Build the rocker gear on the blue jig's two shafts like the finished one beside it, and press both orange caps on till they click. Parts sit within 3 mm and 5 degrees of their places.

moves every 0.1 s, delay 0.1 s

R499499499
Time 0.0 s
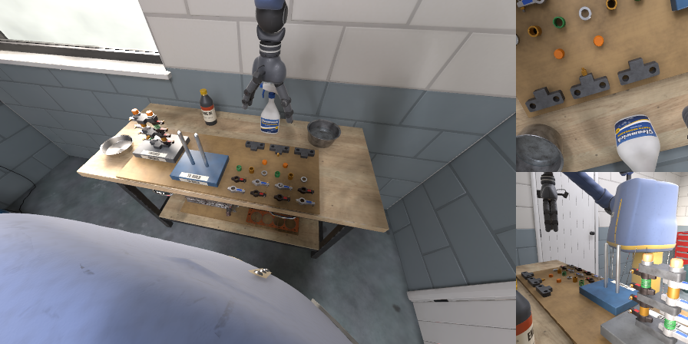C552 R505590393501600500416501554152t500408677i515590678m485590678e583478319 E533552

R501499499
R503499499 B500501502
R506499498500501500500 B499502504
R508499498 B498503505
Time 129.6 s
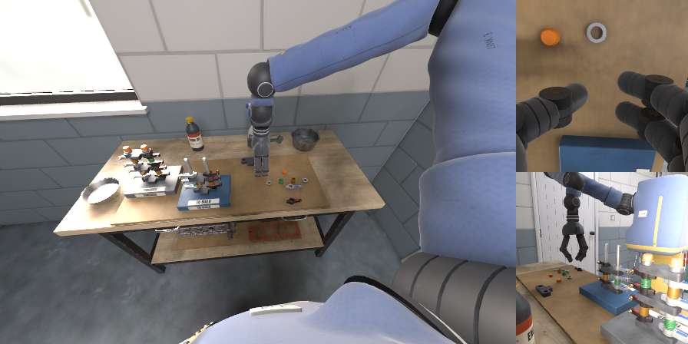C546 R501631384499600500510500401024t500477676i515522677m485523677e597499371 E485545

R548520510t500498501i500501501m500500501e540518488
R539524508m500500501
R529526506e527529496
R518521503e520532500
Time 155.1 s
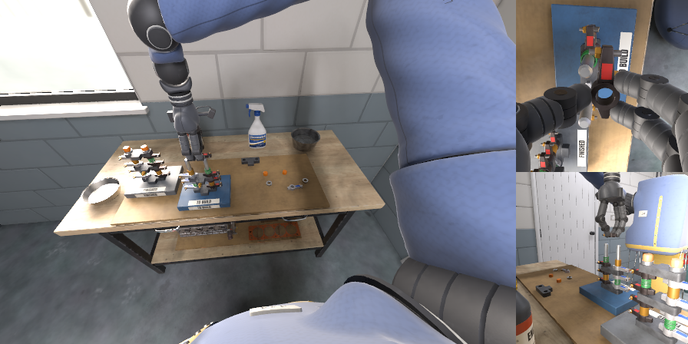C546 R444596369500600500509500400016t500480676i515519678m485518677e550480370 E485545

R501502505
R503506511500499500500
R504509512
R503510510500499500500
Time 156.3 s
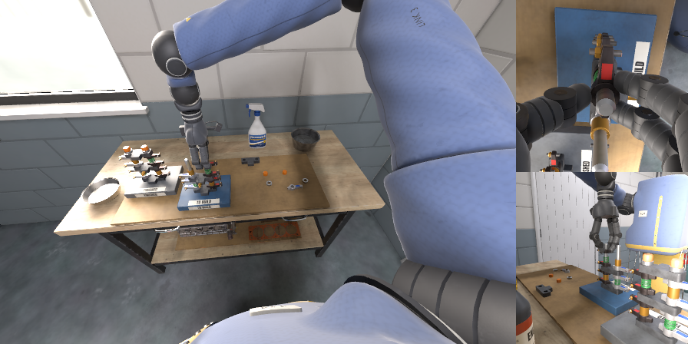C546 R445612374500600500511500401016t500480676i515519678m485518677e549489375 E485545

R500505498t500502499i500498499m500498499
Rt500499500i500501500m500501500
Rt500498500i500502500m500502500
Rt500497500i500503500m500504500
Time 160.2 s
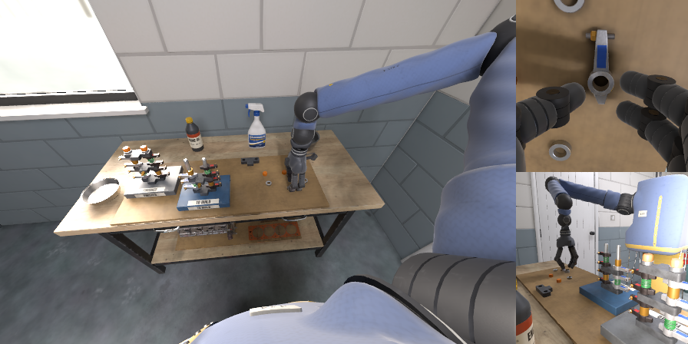C546 R535649380500600500518500402029t500473676i515525678m485525678e630517359 E485545

hold
R500502500e504509500
R500507502500498500500e507520501
R501512502500497500500e505523502
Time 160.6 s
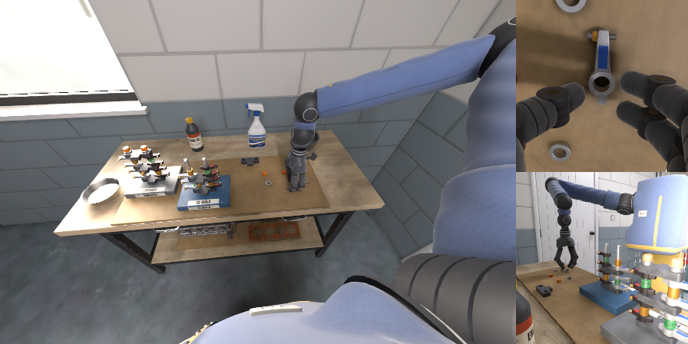C546 R535650380500600500519500402029t500473676i515525678m485525678e631518359 E485545

R501513501e503517502
R500509500
R499503499
hold
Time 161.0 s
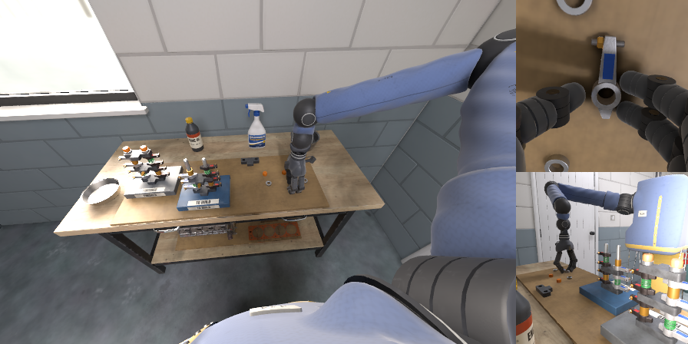C546 R535655381500600500522500402029t500473676i515525678m485525678e631525360 E485545

Rt500503500i500496500m500496500
R499500499t500504500m500495500
Ri500496500m500495500
Rt500504500i500496500m500495500
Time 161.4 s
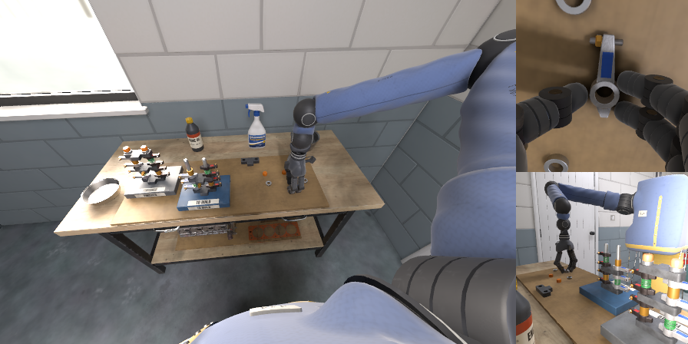C546 R535655381500600500522500402024t500476676i515522678m485522678e631525361 E485545

Rt500504500i500496500
hold
Rt500502499i500497499m500498499
Rt500506497i500494498m500495498
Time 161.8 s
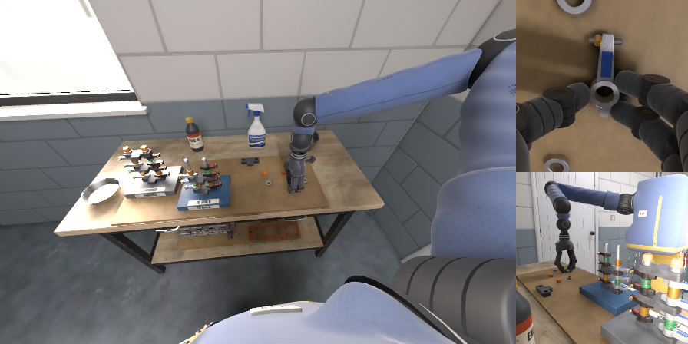C546 R535655381500600500522500402019t500478676i515521678m485519678e631525361 E485545

Rt500510496i500491497m500493497
hold
Ri500491497m500493498
hold
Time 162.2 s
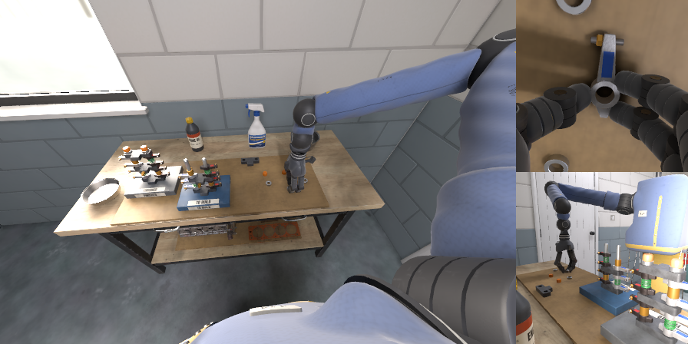C546 R535655381500600500522500402016t500480675i515520677m485517677e631525361 E485545

Rt500509497m500494498
R500498499
R500491499
R498482499t500507498i500492498m500496499
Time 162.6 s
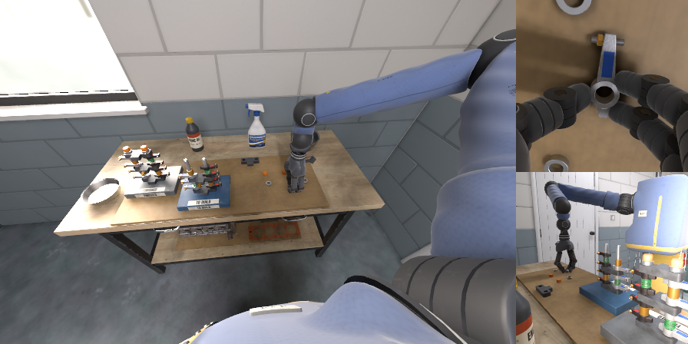C546 R536655381500600500522500402016t500480675i515520677m485517677e631525361 E485545

R494469498500496500500t500506498i500494498m500497499
R489461498500491500500e497480496
R476462498500480500500i500493498e484476504
R463468498500470500500t500508497i500492497m500495498e471477512
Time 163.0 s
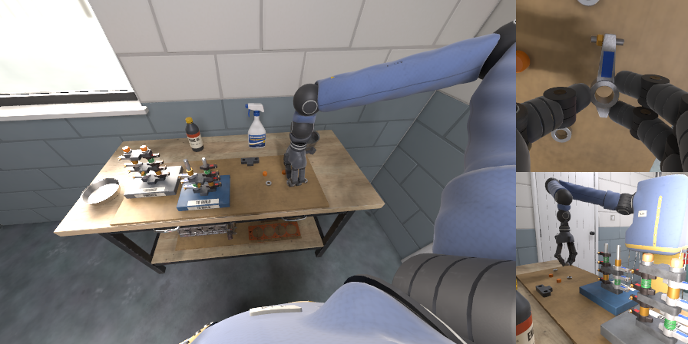C546 R532641381500600500531500405016t500479676i515520678m485517677e631519359 E485545

R455471498500463499500t500509497i500491497e463477517
R453470497500459500500m500494498e460476515
R452469497500458500500t500510497e460474513
R452469497501458500500i500490497e461474510
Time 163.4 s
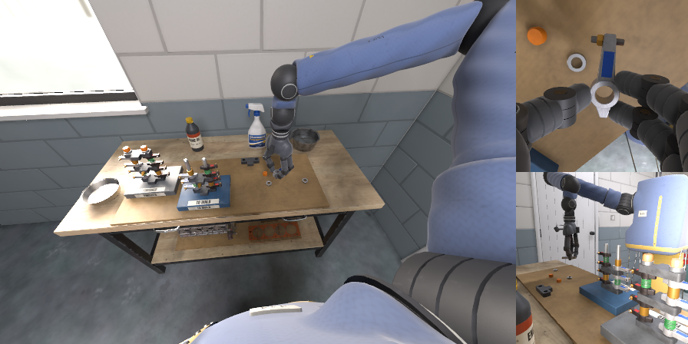C546 R513629380500600500578500437016t500480676i515520678m485517677e616507365 E485545

R451468497500458501500e460476508
R452469497500459501500e460477506
R452469497500459500500e460477505
R452469497500458500500e459477502
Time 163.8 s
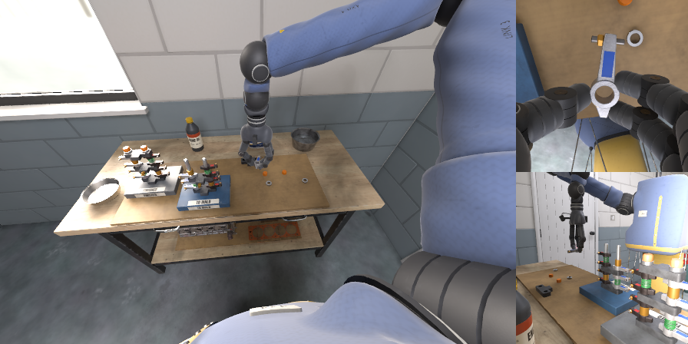C546 R492616380500600500600500496016t500480676i515520678m485517677e597495369 E485545

R452469497500458501500e459478500
R451468497500458501500e459477498
R451470497500458501500e458477496
R451473497501459501500
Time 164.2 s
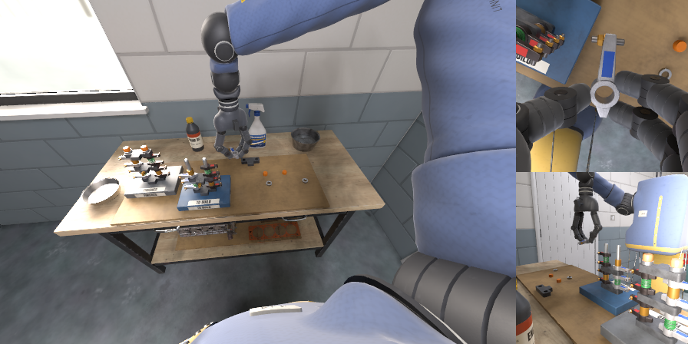C546 R471602379500600500583500556016t500480676i515520678m485517677e577483369 E485545

R449479497501458501500
R448487497500458500500
R449495497500461500500e450491496
R452499497500465501500e455493495
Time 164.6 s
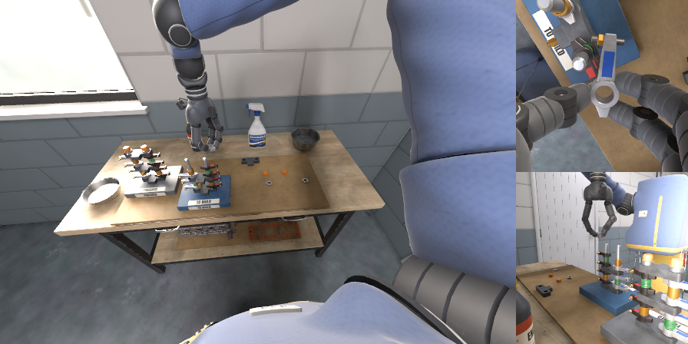C546 R449595378501600500534500594016t500480676i515520678m485517677e556475366 E485545

R460500497501471501500
R470500498501477501500
R480500498500484501500
R487499498500490501500
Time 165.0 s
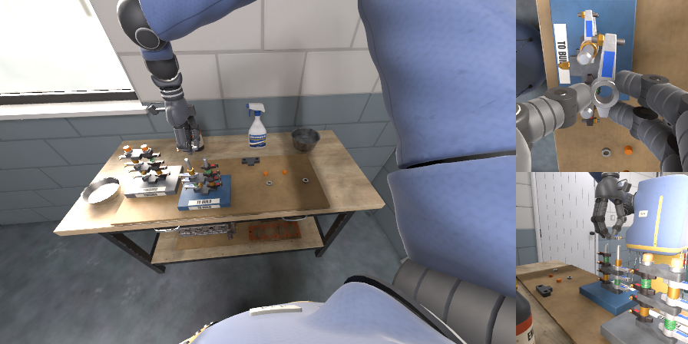C546 R434596378501600500493500600016t500480676i515520678m485517677e539472364 E485545

R493499499t500508497i500491497m500496499
Rt500506498i500493498m500497500
R499499498
Rm500497499
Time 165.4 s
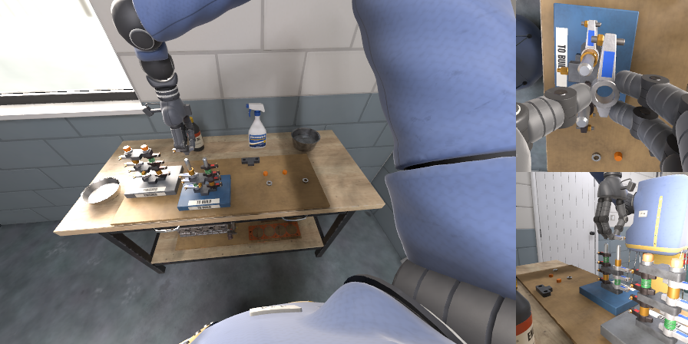C546 R432596377500600500487500599016t500480676i515520678m485517678e535472363 E485545

R499499497i500492497
R497502492500499500500
R495505487501498500500
R495508486
